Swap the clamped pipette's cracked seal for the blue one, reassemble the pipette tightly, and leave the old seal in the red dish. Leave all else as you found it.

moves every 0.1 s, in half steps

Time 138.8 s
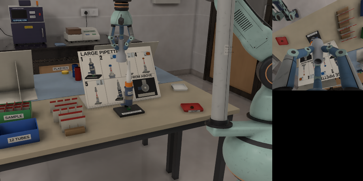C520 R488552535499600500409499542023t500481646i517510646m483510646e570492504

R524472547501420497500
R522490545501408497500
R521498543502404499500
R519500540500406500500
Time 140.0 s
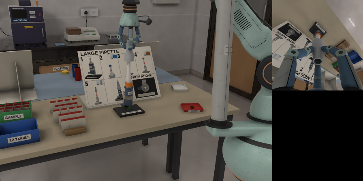C520 R496557549500600500420500439023t500481646i517510646m483510646e574492510

hold
R498518501t500516492i479487487m522488488
R498538501t500522488i472483480m529484481
R498552501t500523487i471482479m529484480
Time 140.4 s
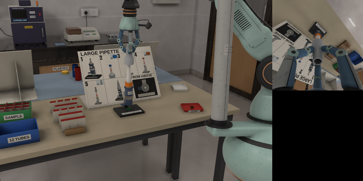C520 R495563550500600500420500439022t500481646i517509646m484510646e573492510

R500562500
R500570500i470483479
R500570500
R499558498
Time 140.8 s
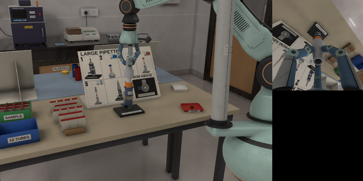C520 R496578549500600500420500440022t500481646i517509646m484510646e572494512

R499538498
R500530500
R500528500
R500526500
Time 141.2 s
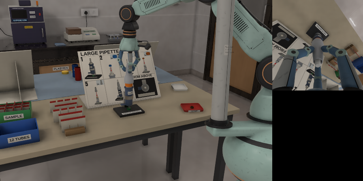C520 R495584549500600500420500440022t500481646i517509646m484510646e571496513

R500524500
R500522500
R500520500
R500516500
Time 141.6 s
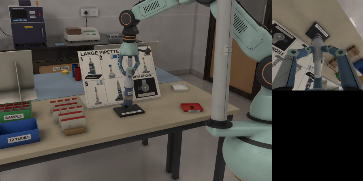C520 R495589549500600500420500440022t500481646i517509646m484510646e570497513

R500512500i470483478m528482480
R500514500
R500520500
R500524500
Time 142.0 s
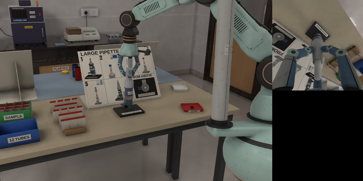C520 R495590549499600500420499439022t500481645i517509645m483510645e570497514

R500528500t500523487i471484480
R500528500
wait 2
R500516500
R500508500
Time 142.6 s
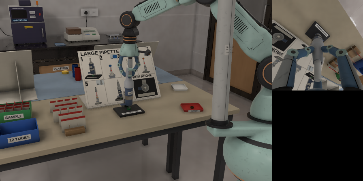C520 R495590549499600500420499439022t500481645i517509645m484510645e570497514

R500500500
R501494502
R501494502
hold
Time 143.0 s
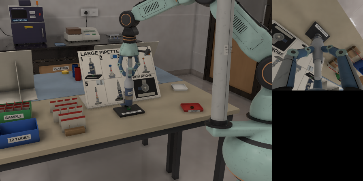C520 R495590549499600500420500439022t500481645i517509645m484510646e570497513

hold
R500498500
R500500500t500518491i477487486m523486486
Rt500506497i491495496m508495496
Rt500499500i501500500m499500500
Rt500497500i502502500m497501500
Rt500496500i504502500m496502500
Rt500492500i506504500m493504500
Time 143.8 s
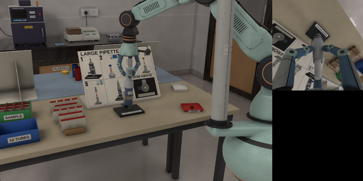C520 R495589549499600500420500440031t500477646i521511646m480512646e570497513

hold
Rt500496501
R500496500t500494501i506504501m494503501
R500478500t500486501i513507501m488507501
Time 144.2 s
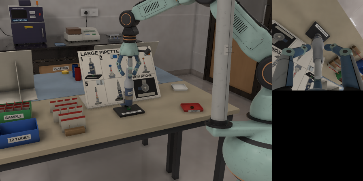C520 R495589549500600500420500440047t500469647i527516647m473516647e570497513

R502458499t500487500m489506500
R502436499
R500420500
R500416500
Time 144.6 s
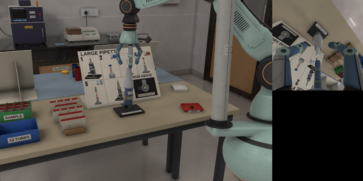C520 R495574549499600500420500440069t500457646i537521647m464521646e572494512

R505416497
R525430483
R551448469
R574468456
